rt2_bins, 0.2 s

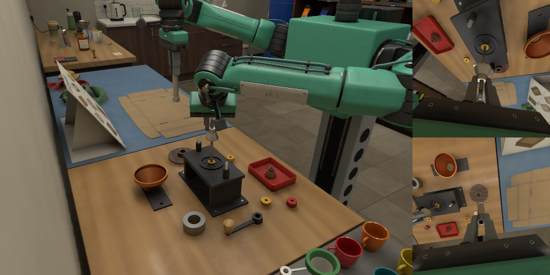R 596 -202 316, 0 1 -100, -8 -100 -1, 14. L 601 14 214, -29 -42 -86, 82 -57 0, 15. Base. Camera 1009 592 568, -49 -73 -48, -83 55 1

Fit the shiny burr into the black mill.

0 128 128 128 128 128 128 255 127 128 97 128 128 128 254 128 128 128
